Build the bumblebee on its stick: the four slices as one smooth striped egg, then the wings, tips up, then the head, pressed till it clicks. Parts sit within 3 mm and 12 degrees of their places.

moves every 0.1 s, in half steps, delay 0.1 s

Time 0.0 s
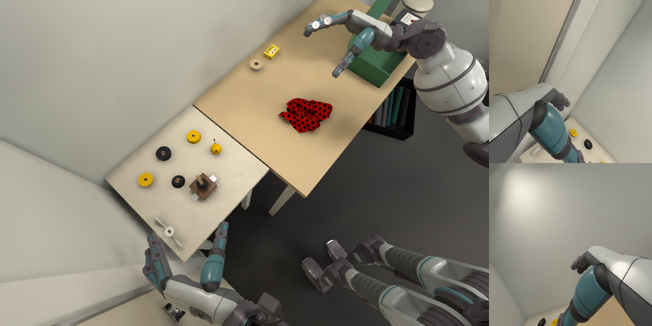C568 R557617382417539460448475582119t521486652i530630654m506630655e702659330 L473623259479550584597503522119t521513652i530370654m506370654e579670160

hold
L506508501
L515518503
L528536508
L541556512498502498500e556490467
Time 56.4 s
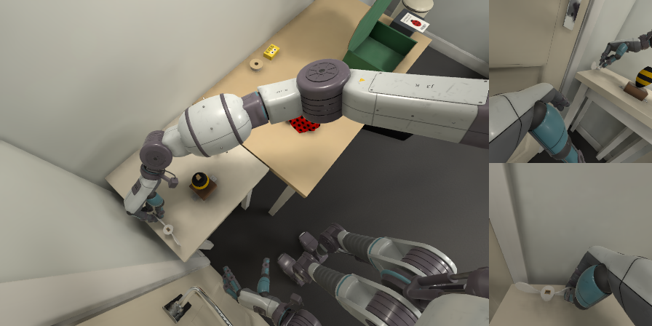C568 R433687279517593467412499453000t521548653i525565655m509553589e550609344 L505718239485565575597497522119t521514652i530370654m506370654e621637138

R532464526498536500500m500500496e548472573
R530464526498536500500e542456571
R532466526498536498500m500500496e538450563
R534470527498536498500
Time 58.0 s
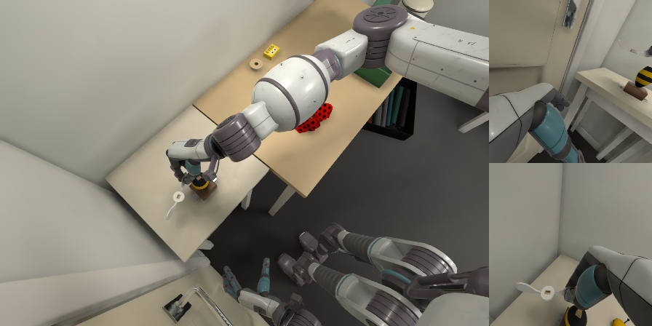C568 R460659303478592468416499554000t521548653i525565655m509556578e586603379 L505718239485565575597497522119t521514652i530370654m506370654e621637138

R532478526502536498500e509508502
R533482528502532498500e509506502
R532492526502528498500e509508502
R527498523500524498500e508508500
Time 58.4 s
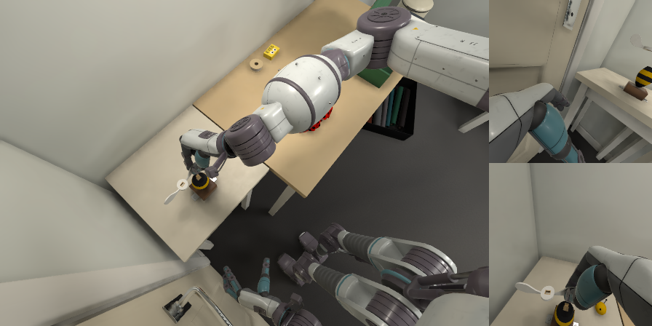C568 R466653309471592475433499574000t521548653i525565655m509556578e588605379 L505718239485565575597497522119t521514652i530370654m506370654e621637138

R519516514500518498500e505512497
R510526508502510498500
R504522501502504498500
R500512500
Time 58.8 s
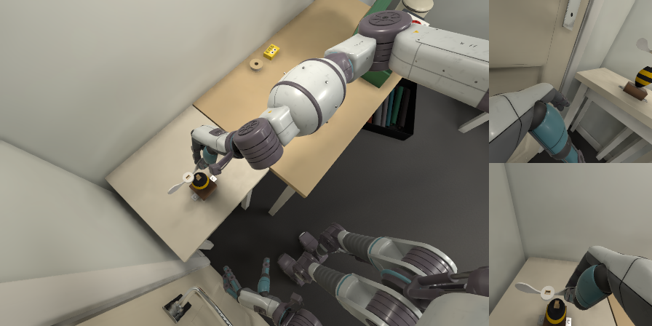C568 R471655313468592479444499583000t521548653i525565655m509556578e590607379 L505718239485565575597497522119t521514652i530370654m506370654e621637138

hold
hold
hold
R507502505
R514502507502498500500
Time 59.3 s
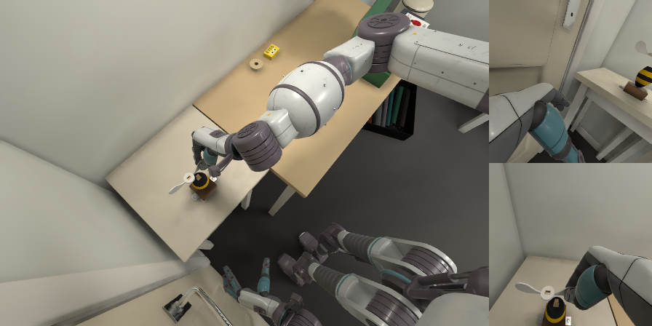C568 R471657313468593479444499583000t521548653i525565655m509556578e590608379 L505718239485565575597497522119t521514652i530370654m506370654e621637138

R519504510
R519504512500498500500
R517506511500498500500
R514506507
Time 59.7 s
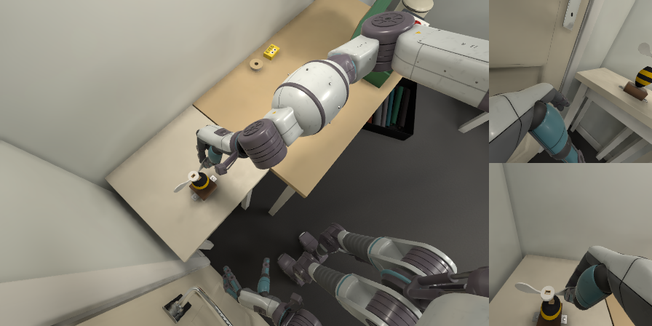C568 R474658315468593480443499582000t521548653i525565655m509556578e594608381 L505718239485565575597497522119t521514652i530370654m506370654e621637138

R507508505t503517494i503483494
R502508502e503498503
R500510500e500498502
R500510500
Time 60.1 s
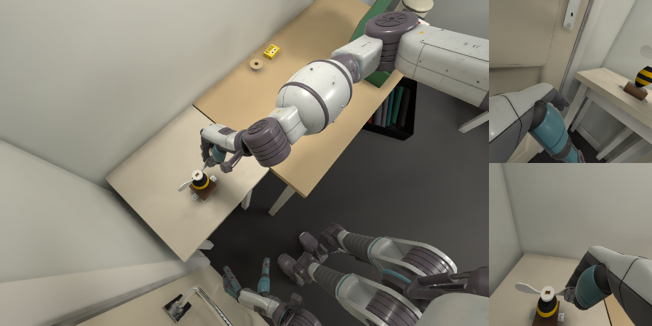C568 R476659317468593480443498582000t521548653i525565655m509556578e596609381 L505718239485565575597497522119t521514652i530370654m506370654e621637138

hold
R500502500
hold
hold
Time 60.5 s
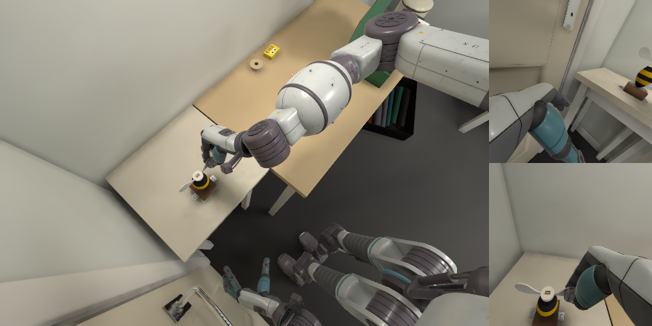C568 R476661317469593480443498582000t521548653i525565655m509556578e596609381 L505718239485565575597497522119t521514652i530370654m506370654e621637138

R498506500t502509497i502491497
R498512500t500499500i500499500
R500520500i500501500
R500522500
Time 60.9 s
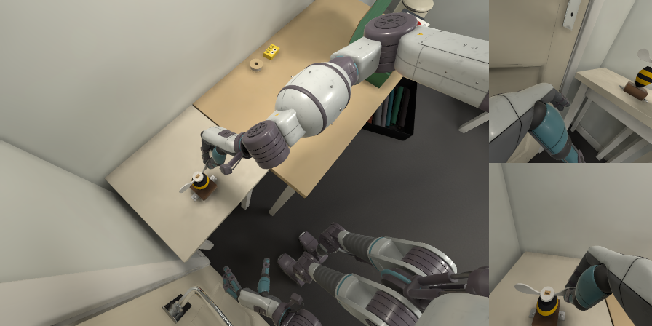C568 R476662317469593480443498582000t521546653i525566655m509556578e597610381 L505718239485565575597497522119t521514652i530370654m506370654e621637138

R502520500t500500499i500501500
R500512500t500499500i500501500
R500506500t500495500i499505499m500500501
Rt500491500i498511499m500499506
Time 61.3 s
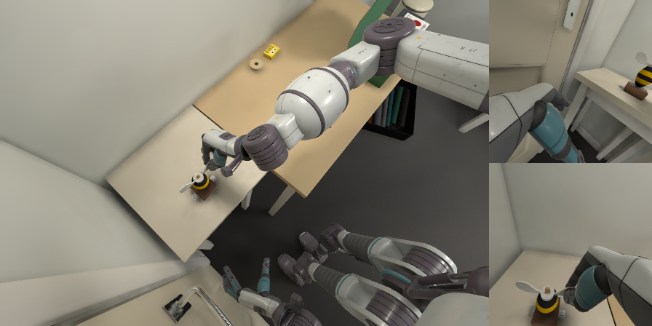C568 R476666317469593480443498582000t521545653i525567655m509556578e597612380 L505718239485565575597497522119t521514652i530370654m506370654e621637138

Rt500491500i498511499m500500507
Rt500495500i499507500m500497506
Rt500499500m500498506
Rt500501500m499500506
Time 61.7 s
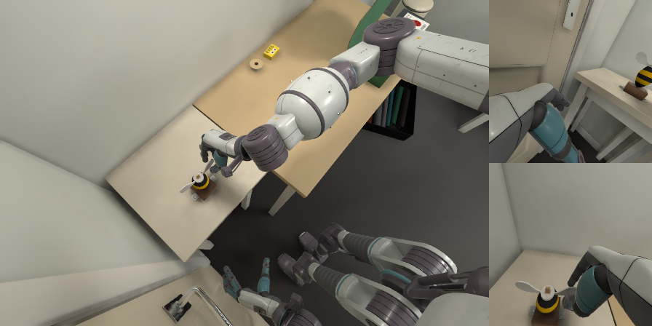C568 R476666316469593480443498582009t521536653i523578654m509554586e597612380 L505718239485565575597497522119t521514652i530370654m506370654e621637138

Rm499501506
Rm500500503
R500498500t500498500i499503500m500500502
R500488500t500494500i499506500e497488505
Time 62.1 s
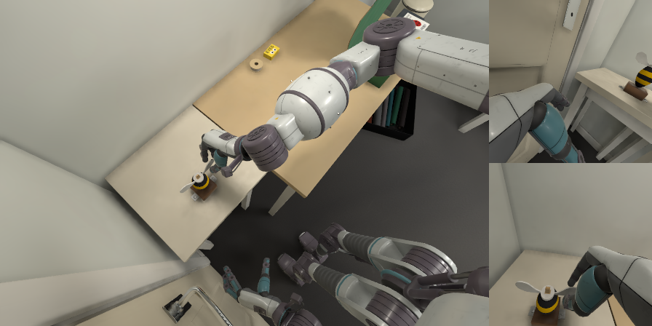C568 R476666317469593480443498582008t521537653i523578655m509554592e597612380 L505718239485565575597497522119t521514652i530370654m506370654e621637138

R500472500500498500500t500491500i499509500e495480507
R498448502502494498500t501489500i499511500e490464512
R499434506505490493500t501489500i499511500e487450517
R497436523510484488500t500489500i499511500e490436522
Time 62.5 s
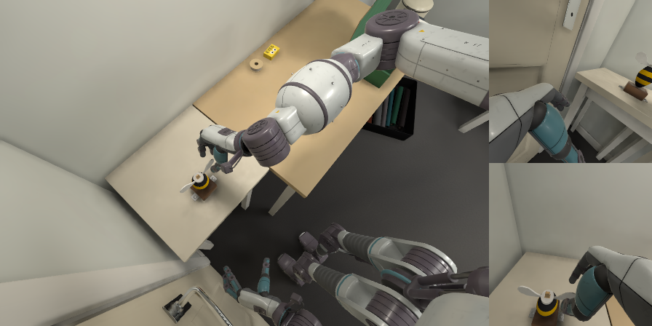C568 R476658317470593480441498580024t521527653i522589655m508554593e596608382 L505718239485565575597497522119t521514652i530370654m506370654e621637138

R498458539513476483500t500491500i499509500e499434525
R499502551515472483500e509450521
R499540551515472483500e509472514
R498562549517472484500e506486507
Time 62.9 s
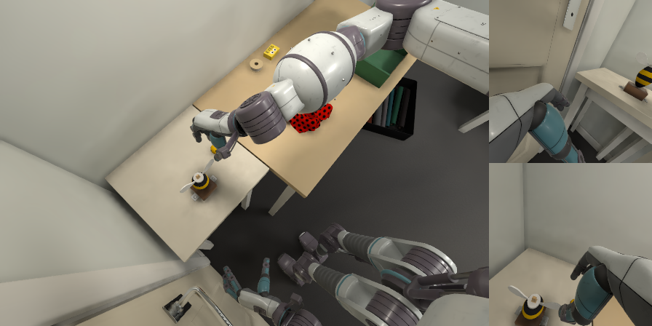C568 R476654325484598486427498569040t521517653i521600655m508554593e596595386 L505718239485565575597497522119t521514652i530370654m506370654e621637138

R497566544517472486500e501490504
R498568539517472486500e498492500
R500568539519472486500e494496499
R500564537520474490500e493498497
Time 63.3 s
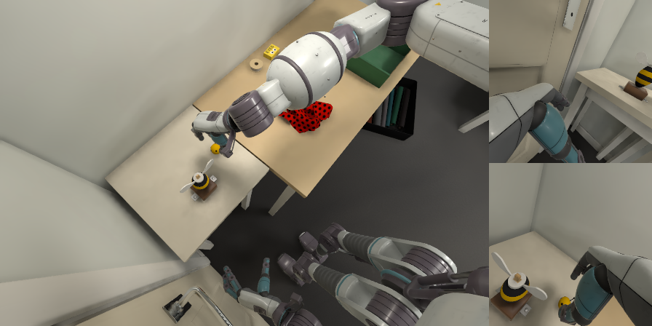C568 R476668335498600497414500552040t522516653i521600655m508554593e596593387 L505718239485565575597497522119t521514652i530370654m506370654e621637138

R499564533519476492500e491502496
R500558527517478492500e493504495
R500554520513482493500e493508495
R501544514507488496500e497510495
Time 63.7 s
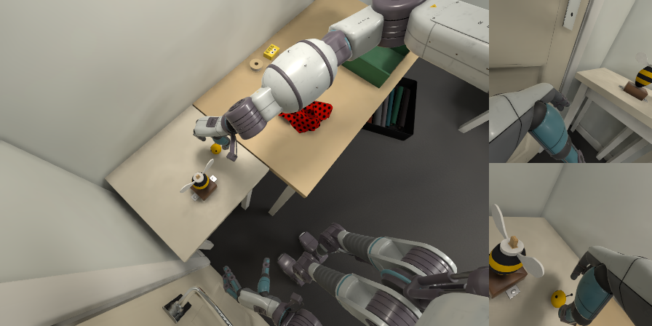C568 R476681342504599510407500536040t522516653i521600655m508554593e594593387 L505718239485565575597497522119t521514652i530370654m506370654e621637138

R501534506504494499500e499514494
R500520502e499510496
R500510500
R500502500
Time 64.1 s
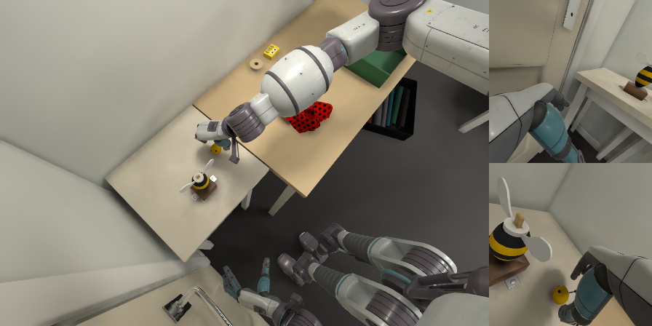C568 R476688344504599513405500532040t522516653i521600655m508554593e593595385 L505718239485565575597497522119t521514652i530370654m506370654e621637138

hold
hold
R500508500t500503500i500498500
R500518500t500507500i500495500
R500528500t500506500
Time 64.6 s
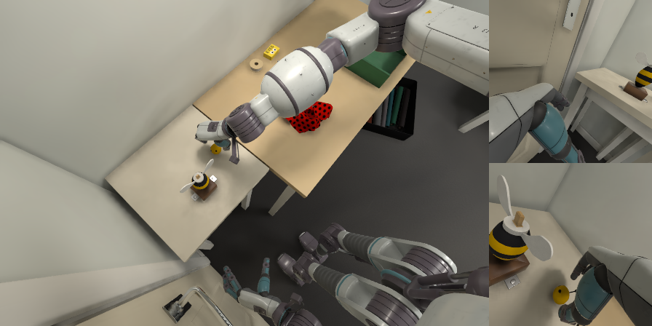C568 R476689344504599513405500532038t522518653i521599655m508554593e594596385 L505718239485565575597497522119t521514652i530370654m506370654e621637138

R500532500t500504500i500495500
R498528500t500503500i501495500
R500518500t500503500i501495500
R500508502t500503500i501495500
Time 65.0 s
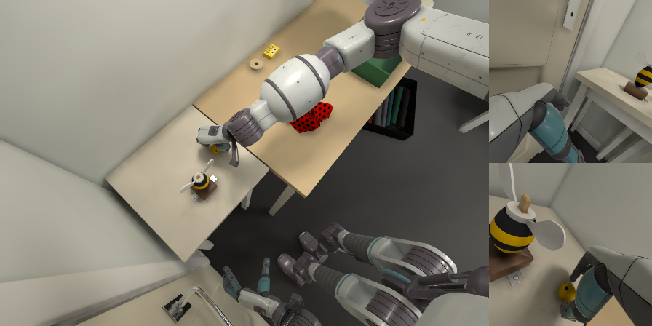C568 R476695344504599513405500532029t521524653i522593655m508554593e593600384 L505718239485565575597497522119t521514652i530370654m506370654e621637138

Rt500503500i500495500
Rt500503500i500495500
R500498500t500504500i500495500
R500486500t500504500i500495500e497486505
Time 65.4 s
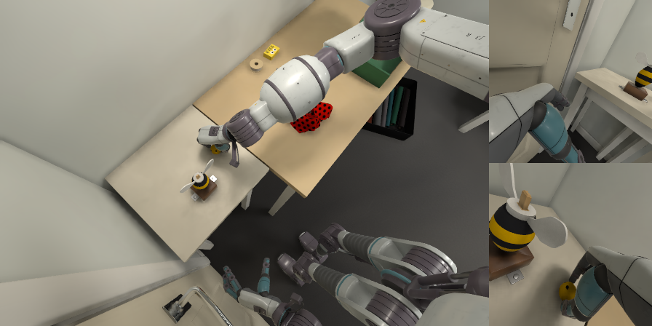C568 R476696344504599513405500532023t521527653i522587655m508554593e594601384 L505718239485565575597497522119t521514652i530370654m506370654e621637138

R500472498t500504500i501495500
R499456494500490500500t500505499i501494499m500500499
R498448490500480500500t501511498i502488497m500500496
R494452493500470500500t501517496i502483495e503452516
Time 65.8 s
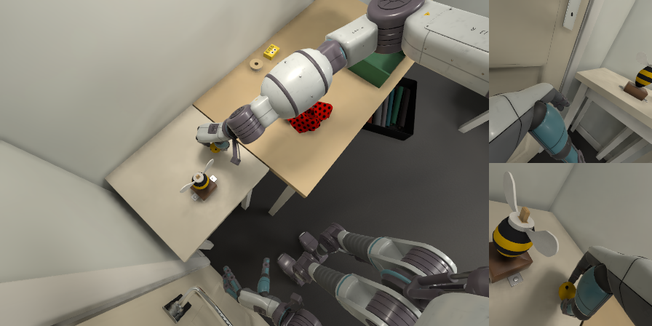C568 R476689343503599514404499527020t521529653i523585655m508554592e594597385 L505718239485565575597497522119t521514652i530370654m506370654e621637138

R496466489500464498500m500500496e503452514
R496474491500462498500t502519496i502483496m500500496e503454512
R496478489500462500500m500500496e501456512
R494478489498462500500m500500496
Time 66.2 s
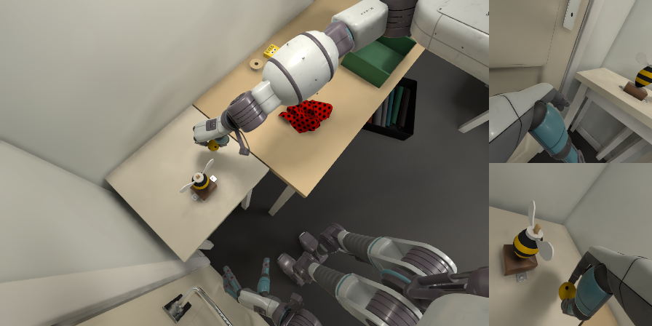C568 R475681341500599515400500502019t521529653i523584655m508554587e594587388 L505718239485565575597497522119t521514652i530370654m506370654e621637138

R495480487498462498500
R493476487498462500500t502518496m500500496
R493480485500460500500
R493482485500460498500m500500496e470430494
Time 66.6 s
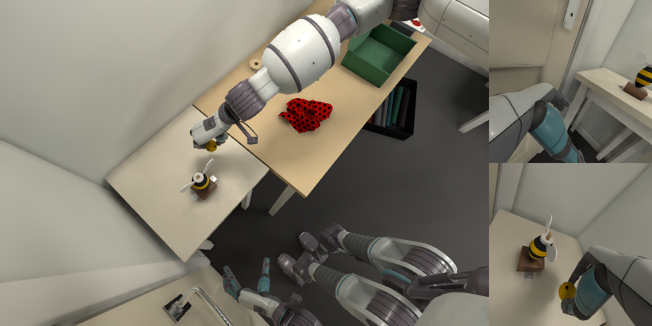C568 R474677338496599514404500473019t521530653i523584655m509554582e593577390 L505718239485565575597497522119t521514652i530370654m506370654e621637138

R492482483498462498500e463424490
R490482484498462498500m500501498e462428486
R493484485500462498500
R490480484500462500500
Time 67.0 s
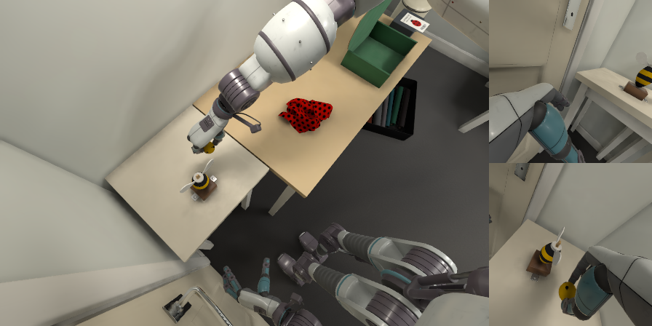C568 R472673334493599512415500447019t521530653i523584655m509555579e586563388 L505718239485565575597497522119t521514652i530370654m506370654e621637138

R490482484498462500500
R492486481498460500500
R492486483500460498500
R490486484500462500500
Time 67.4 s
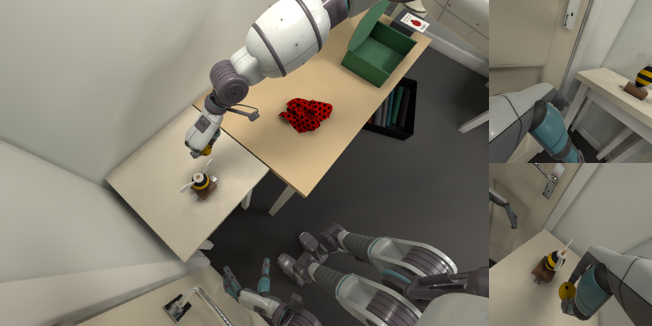C568 R470670331489599509434500425019t521530653i523584655m509555579e585565387 L505718239485565575597497522119t521514652i530370654m506370654e621637138

R490486482500462500500
R490488480500460500500e481534486
R490488480500460500500
R490488480500462498500
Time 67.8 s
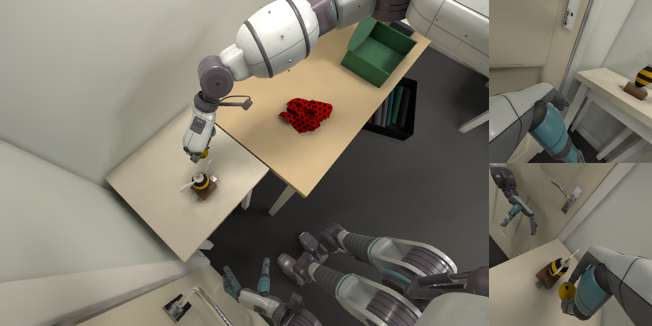C568 R468666326487599506458500409019t521530653i523584655m509555579e583575385 L505718239485565575597497522119t521514652i530370654m506370654e621637138

R490490482500462498500
R488486482500462500500
R490488482502462500500e462506473
R490488480502462500500e457500470
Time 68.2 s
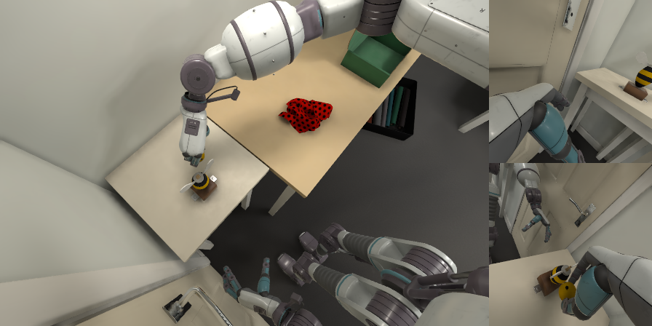C568 R466664322486599501485499401019t521530653i523584655m509555579e577580381 L505718239485565575597497522119t521514652i530370654m506370654e621637138

R488484480500462500500e456500468
R490488480500462498500e456502468
R490488482502464498500e456500468
R490488482502470500500e461498470
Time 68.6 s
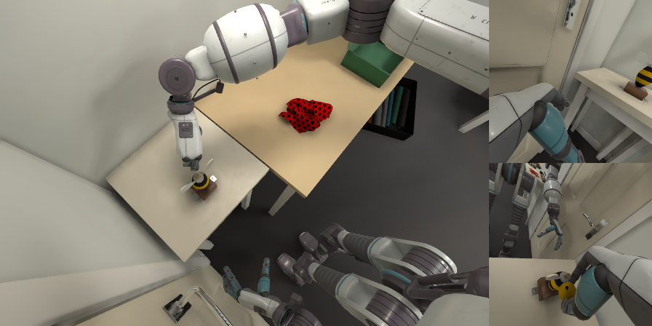C568 R464661318486599497514499401019t521530653i523584655m509555579e568581375 L505718239485565575597497522119t521514652i530370654m506370654e621637138

R488486482502476500500e466494473
R488486480500482500500e470492476
R490490480500486498500
R493490487
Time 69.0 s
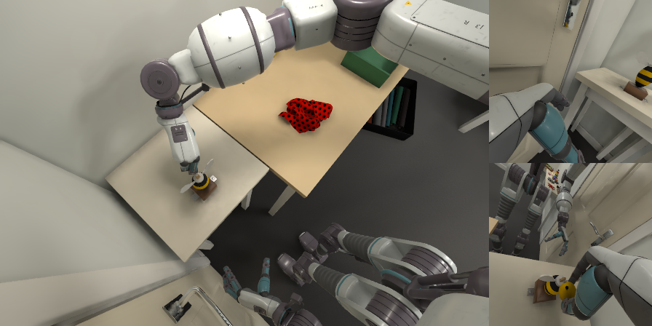C568 R461658314487599495531499405019t521530653i523584655m509555579e561580369 L505718239485565575597497522119t521514652i530370654m506370654e621637138

R496494493
hold
hold
hold
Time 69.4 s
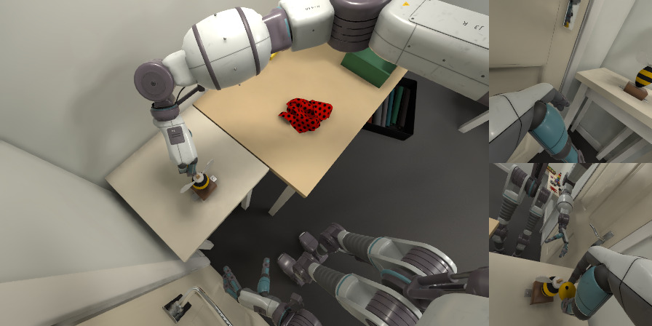C568 R461657312487599495532499405019t521530653i523584655m509555579e559579367 L505718239485565575597497522119t521514652i530370654m506370654e621637138

hold
R508502490
R517502482502500500500
R522502477
R524502477t503518496
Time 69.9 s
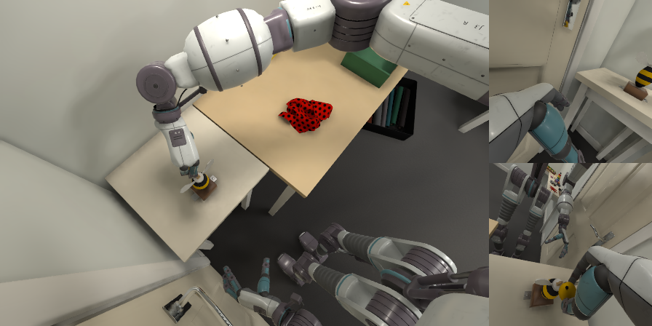C568 R462657310487599496532500405019t521530653i523584655m509555579e560579368 L505718239485565575597497522119t521514652i530370654m506370654e621637138

R522506479
R515506485e506494507
R507506492e500494502
R502508498
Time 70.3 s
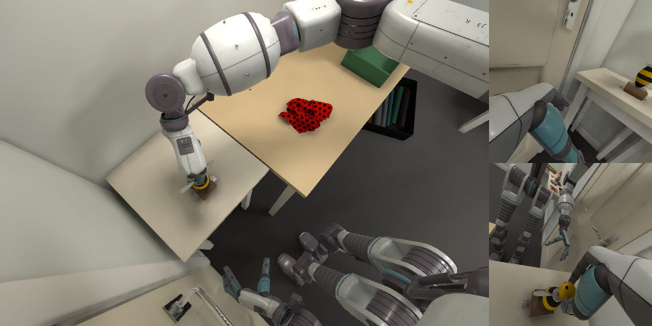C568 R467658306487599496532501405019t522530653i523584655m509555579e562579370 L505718239485565575597497522119t521514652i530370654m506370654e621637138

R502512500
R500510500
R500504500502502500500
hold
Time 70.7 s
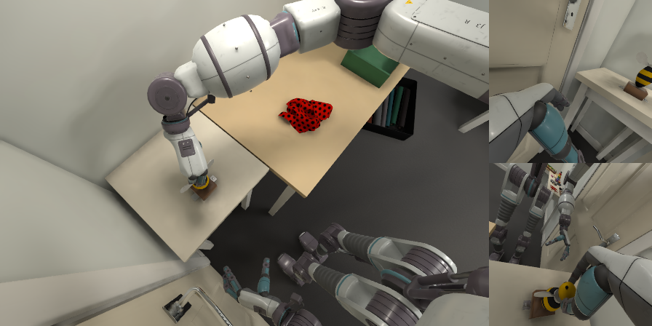C568 R467660306487599496532500405019t522530653i523584655m509555579e562580370 L505718239485565575597497522119t521514652i530370654m506370654e621637138

R500500500500500500500
hold
hold
R500506500t503522494i503479494
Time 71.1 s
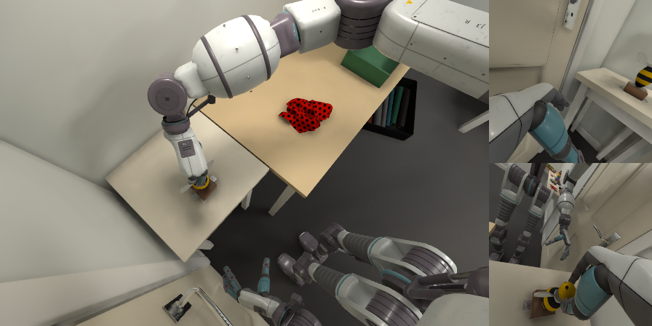C568 R467660306487599496532501405019t522530653i523584655m509555579e562580370 L505718239485565575597497522119t521514652i530370654m506370654e621637138

R500512500t504533490i505469489
R500514500t504535489i506467488
R500516500t504535488i506466487
R498516500
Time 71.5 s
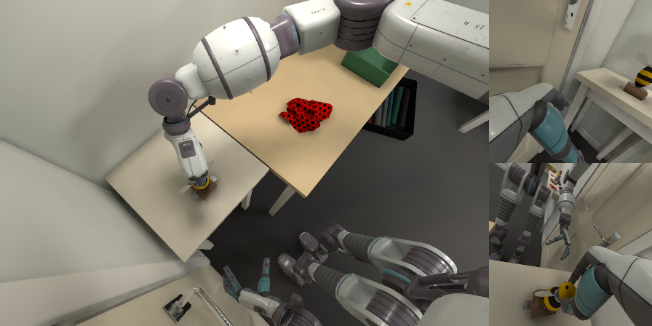C568 R467662306487599496532501405019t522530653i523583655m509555579e562581369 L505718239485565575597497522119t521514652i530370654m506370654e621637138

R500518502
R500520502
R500522502
R498522500
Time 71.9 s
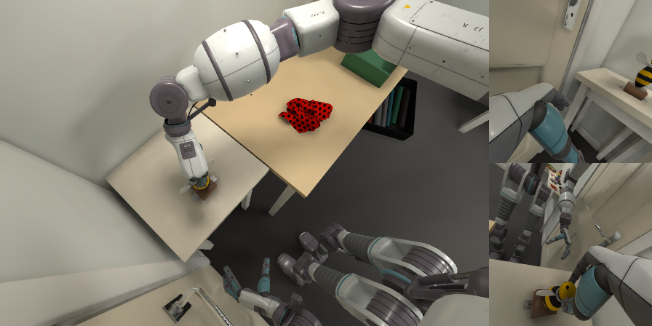C568 R467663306487599496532501405018t521531653i523583655m509555579e562582369 L505718239485565575597497522119t521514652i530370654m506370654e621637138

R498512502
R500508502
R500502502
R498500502
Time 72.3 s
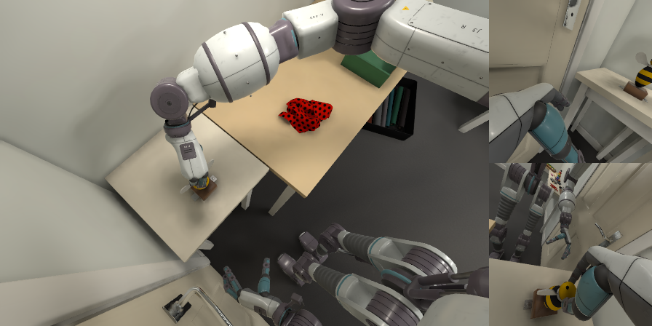C568 R467664305487599496532500405018t521531653i523583655m509555579e562583369 L505718239485565575597497522119t521514652i530370654m506370654e621637138

hold
hold
hold
R500498500
R500494500
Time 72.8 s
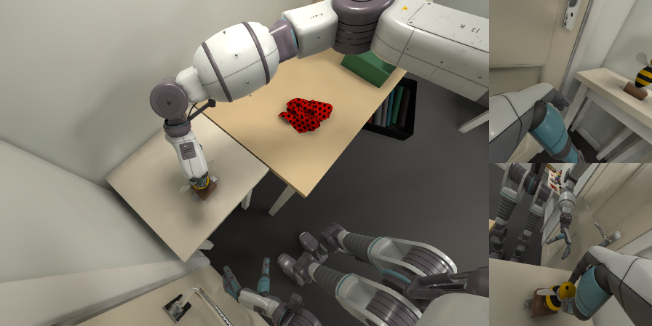C568 R467664306488599496532500405018t521530653i523583655m509555579e562583369 L505718239485565575597497522119t521514652i530370654m506370654e621637138

hold
hold
Rt503535488i506466487
hold
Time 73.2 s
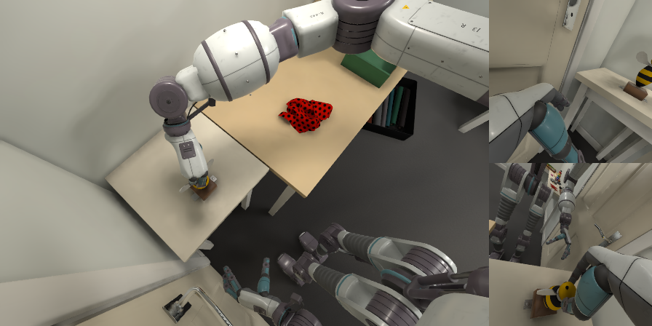C568 R467663306487599496532500405018t521530653i523583655m509555579e562582369 L505718239485565575597497522119t521514652i530370654m506370654e621637138

R500500500
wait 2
R500504500t502518496i503482495
R500508500t501500500i500499500e498496500
Rt500499500i500501500
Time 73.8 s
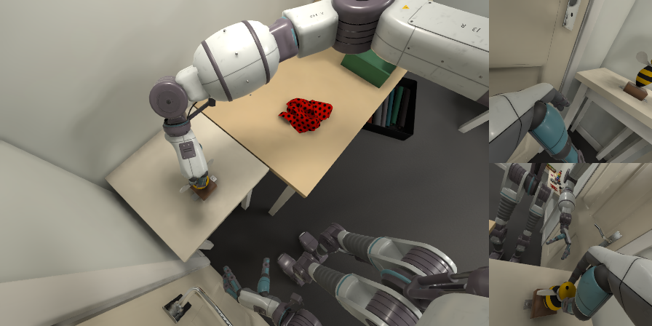C568 R467663306488599496532500405019t521530653i523583655m509555579e562583369 L505718239485565575597497522119t521514652i530370654m506370654e621637138

hold
Rt500500499i500501500
hold
Rt500496500i499504500m500500501
Rt500492500i499509499m500499507
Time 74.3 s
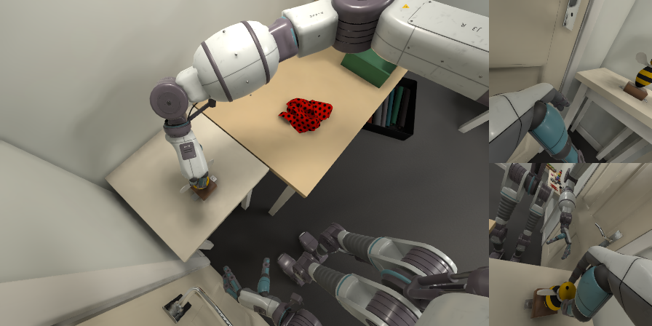C568 R467664306487599496532501405023t521528653i522586655m509555579e562582369 L505718239485565575597497522119t521514652i530370654m506370654e621637138

Rt501490500i499512499m500500507
Rt500492500i499510500m500500507
Ri500505501m500500507
Rm500499506
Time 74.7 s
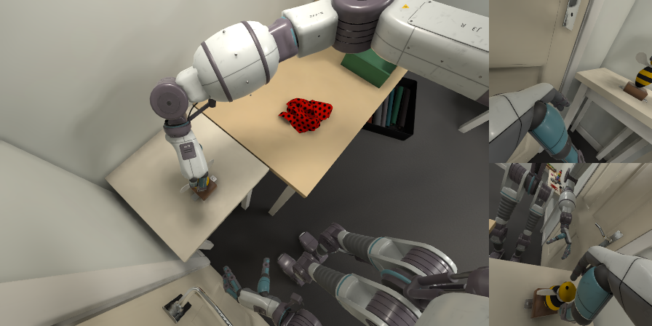C568 R467664306487599496532501405038t521518653i521598654m509555586e562582369 L505718239485565575597497522119t521514652i530370654m506370654e621637138

Rm500500505
hold
R500498500t500499501i500501500
R500492500t501496501i500505500
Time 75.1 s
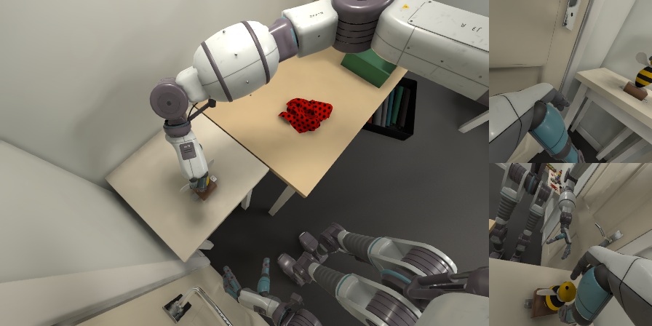C568 R467664306487599496532501405040t521516653i521599655m509554593e562582369 L505718239485565575597497522119t521514652i530370654m506370654e621637138

R500482500t501495500
R500464500
R500448500t500498500
R504430499501500496500e499454506
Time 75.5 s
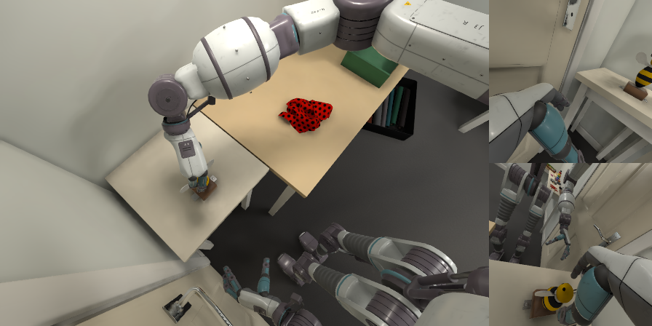C568 R467660306487599496532501405047t522512653i521604655m509555593e562580370 L505718239485565575597497522119t521514652i530370654m506370654e621637138

R510422498502500491500e494444501
R522422495506500480500e487442497
R541436489510500469500e481450490
R556456486511500465500e486462491
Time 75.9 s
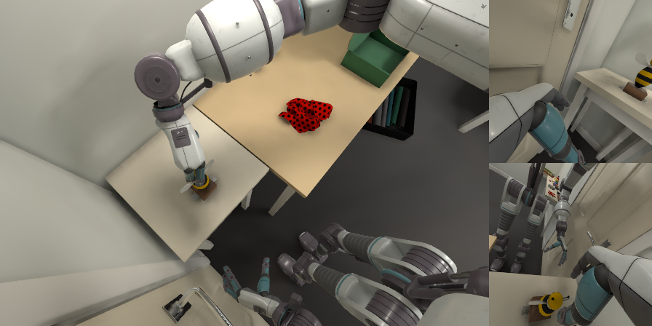C568 R470644306494600499532501405048t521511653i521604655m509555593e561569370 L505718239485565575597497522119t521514652i530370654m506370654e621637138

R561468487509500467500e492468493
R561488491508500470500e495482497
R556496492507500474500e498490500
R545498492504500483500e505494505
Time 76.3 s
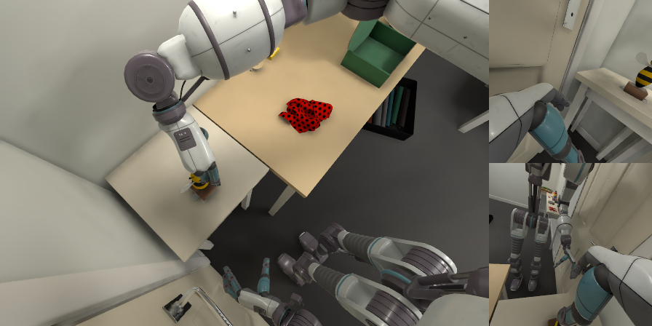C568 R483637303517598506532501405048t522511653i521604655m509555593e559562369 L505718239485565575597497522119t521514652i530370654m506370654e621637138

R534500495502500491500e510496508
R522502497e509498506
R510500498
hold
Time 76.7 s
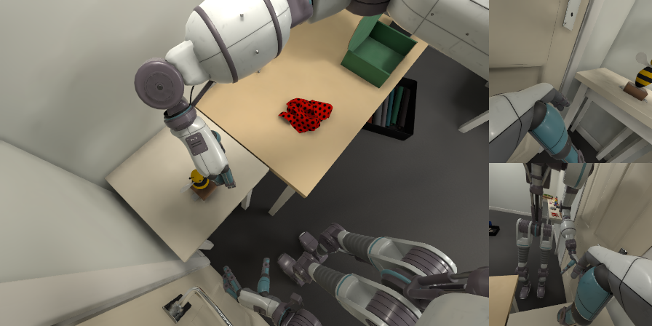C568 R491636302524597509532501405048t522511653i521604655m509555593e561561371 L505718239485565575597497522119t521514652i530370654m506370654e621637138

R500502500
hold
R500500500
hold
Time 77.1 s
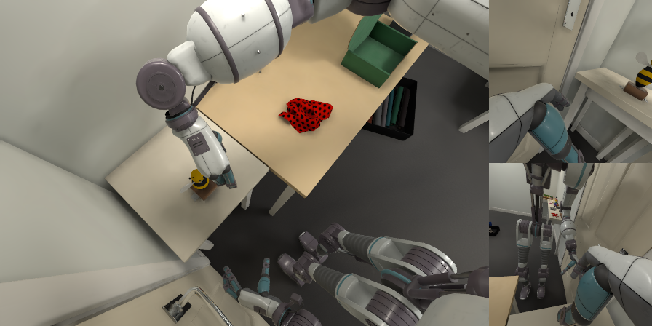C568 R491637302525597508532500405048t522511653i521604655m509555593e561561371 L505718239485565575597497522119t521514652i530370654m506370654e621637138

hold
hold
hold
hold
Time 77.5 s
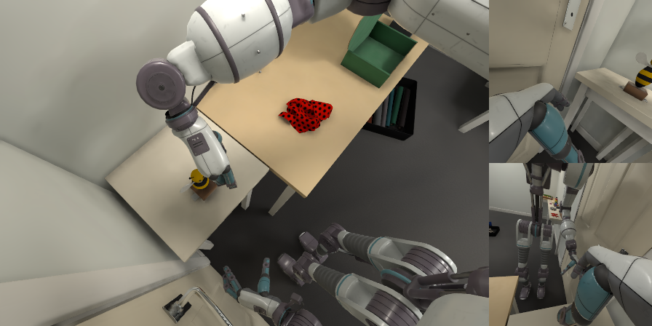C568 R491636302524597508532500405048t522511653i521604655m509555593e561561371 L505718239485565575597497522119t521514652i530370654m506370654e621637138

hold
hold
